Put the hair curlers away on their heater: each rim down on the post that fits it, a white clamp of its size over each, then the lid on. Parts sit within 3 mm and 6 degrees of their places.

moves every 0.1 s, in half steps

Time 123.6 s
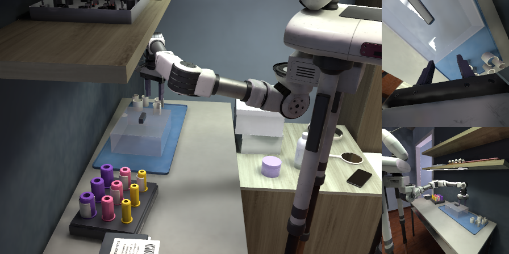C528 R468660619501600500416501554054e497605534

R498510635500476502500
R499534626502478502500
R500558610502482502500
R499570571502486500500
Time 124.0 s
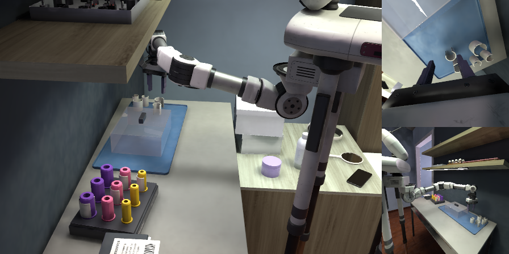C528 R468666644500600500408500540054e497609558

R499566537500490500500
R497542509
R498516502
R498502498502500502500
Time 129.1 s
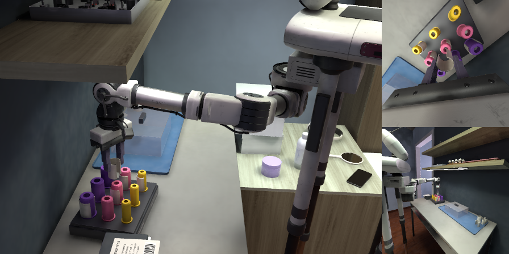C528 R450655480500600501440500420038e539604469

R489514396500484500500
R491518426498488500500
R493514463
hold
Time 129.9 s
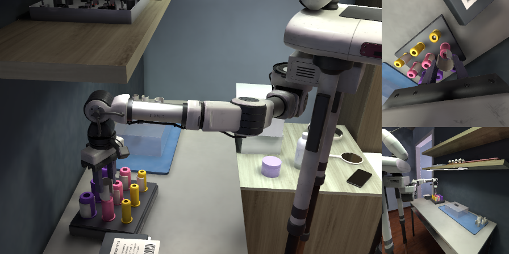C528 R448658460500600500448500414038e537607469

R500508500502496500500
R500520500
R500530500
R500544500
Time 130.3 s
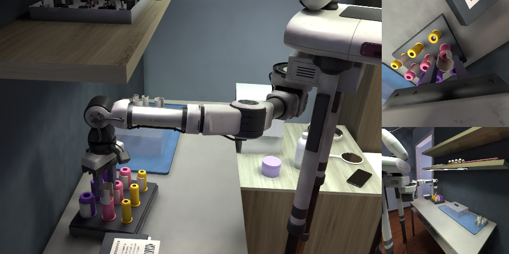C528 R448663460500600500450500413038e537608469

R500554500
R500562500
R500562500500500500510
R500544500500500500507
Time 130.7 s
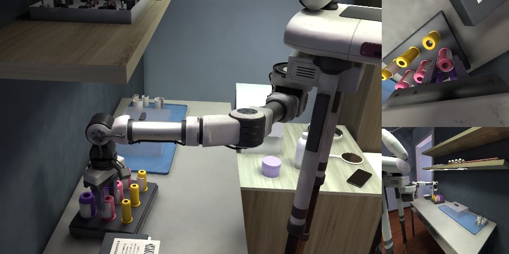C528 R448673460500600501450501413038e538614468

R500524500
hold
hold
hold
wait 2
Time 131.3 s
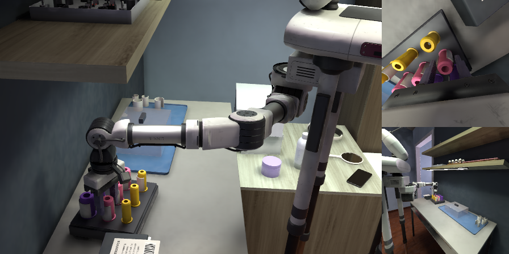C528 R448676460500600501450500413045e538615467

R500470500
R501440508500500500515
R504422542500500502500
R509430584
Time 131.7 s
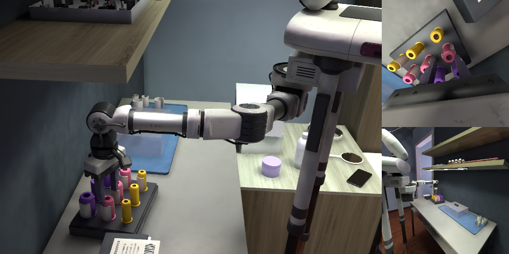C528 R448665465499600501450500413050e538611468

R511450616500502502500
R513474630
R515492638502502502500
R515500640
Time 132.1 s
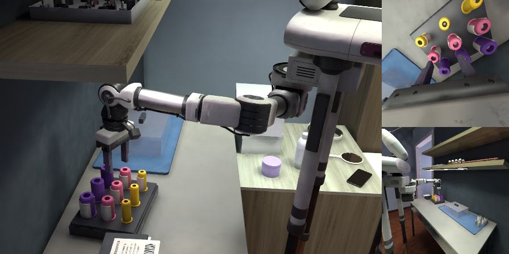C528 R451660491498600501449500414060e540605468

R515502640502502502500
R515500640502502502500
R513500640503502504500
R513500640
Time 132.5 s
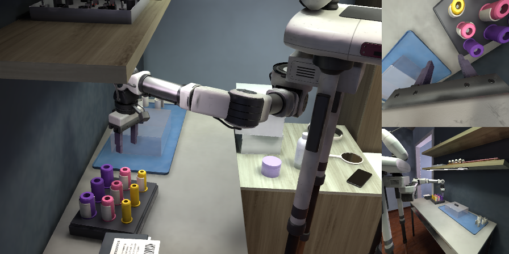C528 R454660519496600502448499415060e535602472

R513502640502502502500
R513500640503502504500
R515500638505502503500
R515500638
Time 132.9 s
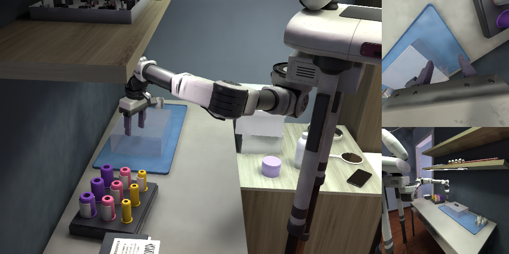C528 R457660546494600503447500415060e526600480

R515500640502502502500
R513500640503502504500
R515500640503502504500
R515500638503502504500
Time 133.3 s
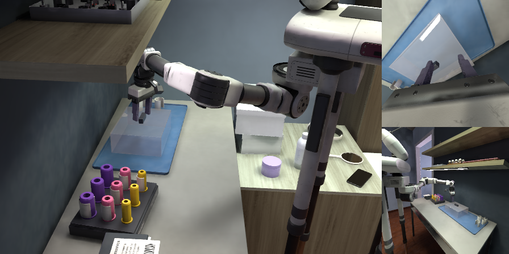C528 R460660574493600504446500416060e515598494

R515500638503502504500
R513498638503502504500
R513498640503502504500
R513500640503502504500
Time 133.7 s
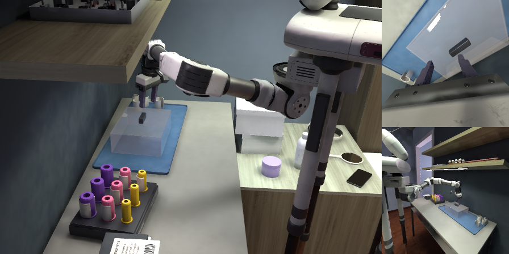C528 R462660602491599505445499416060e505597513

R515500640505502503500e464512606
R515498640
R515498638502502502500
R513500638503502504500
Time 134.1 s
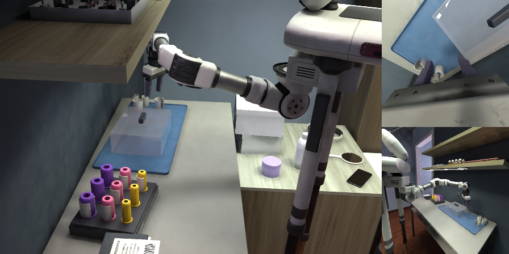C528 R465660626490599507444500417060e499599536

R515504638503502504500
R515510638
R513534628502502502500
R510558612
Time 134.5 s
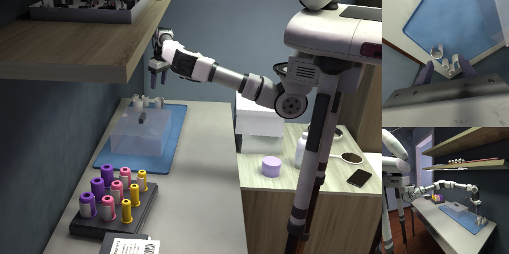C528 R468664656488599508443500418060e499603562

R505572574503502504500
R503564540
R498540511
R498516502
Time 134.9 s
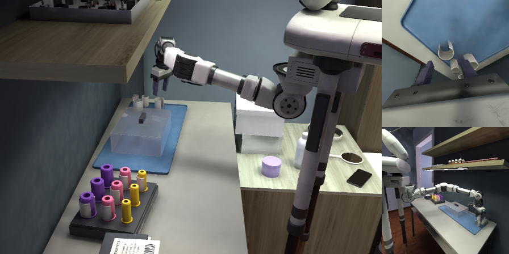C528 R469675664487599509443500418060e500610572

hold
hold
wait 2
R498512498
R498528498
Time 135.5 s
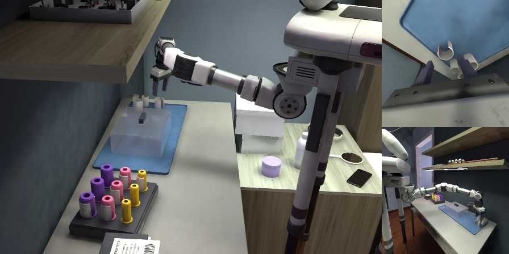C528 R469675664487599509443500418060e500610571

R498552498
R500562500500500500475
R500552502
R500530502
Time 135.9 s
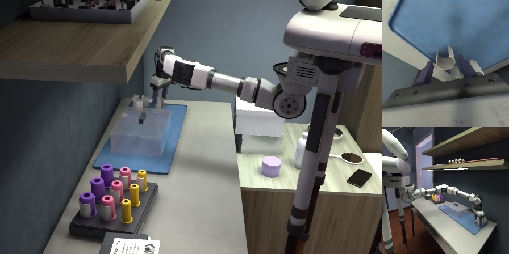C528 R469686664487599509443500418060e499616572

R500510500
hold
hold
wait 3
R500472500
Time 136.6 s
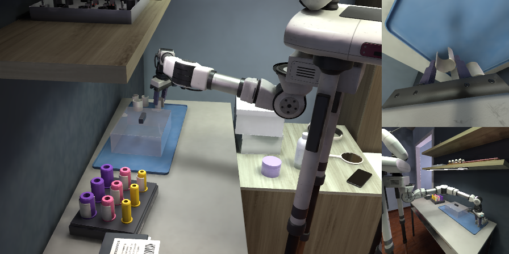C528 R469687664487599509443500418044e499616572

R499438496
R498398488
R497382472500498500500
R492382445
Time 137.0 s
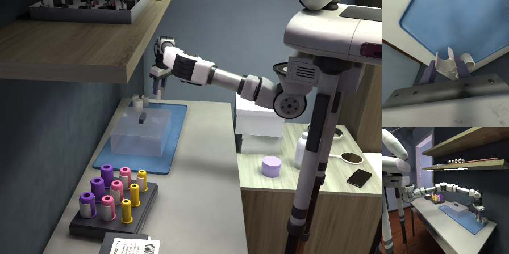C528 R468673662487599510443500418044e500607569

R485402415500496498500
R480436390498496498500
R477468374498496498500
R477490364498496500500
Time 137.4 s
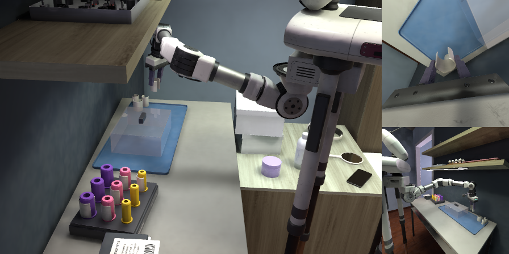C528 R465655642487599509445500416044e499598550

R477498360500494500500
R477500362500494500500
R475502362500494498500
R475502362
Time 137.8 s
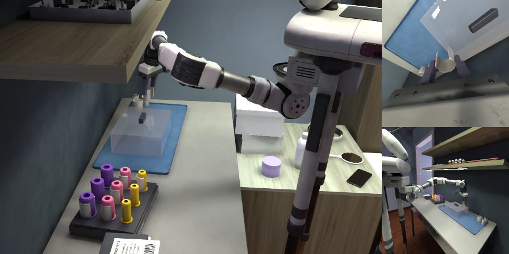C528 R460655614486599509448500414044e501596525

R475502360498494498500
R475502362498494500500
R475502364500494500500
R477502364500494500500
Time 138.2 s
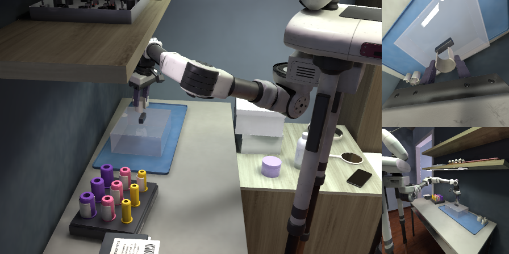C528 R456655590486599508451500413044e509596504

R477502362500494498500
R477500362498494500500
R475500362498494500500
R475500364500494500500
